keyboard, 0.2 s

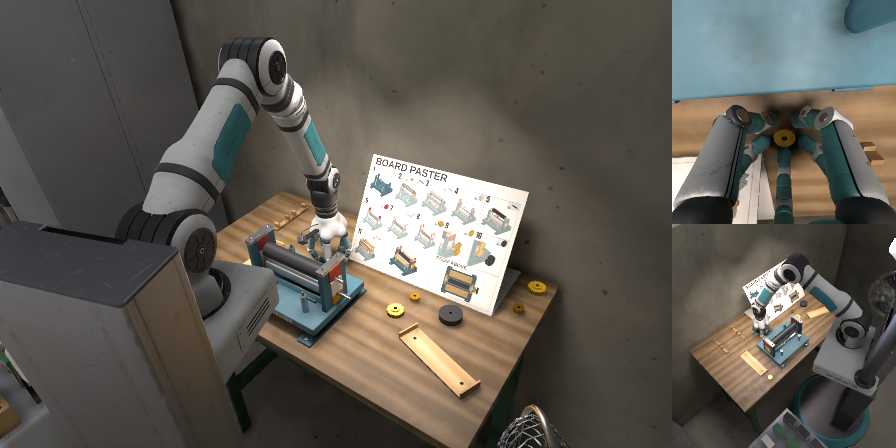R -86 826 1063, 0 100 0, 11 0 99, 37, tips 0 -27 147, 25 -8 147, 16 21 147, -16 21 146, -25 -8 147. Base. Camera 841, -5 56 83, 100 9 0

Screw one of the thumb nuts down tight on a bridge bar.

> x8 thumb 0 5 0 index -5 1 0 middle -3 -4 0 ring 3 -4 -1 little 4 2 -1
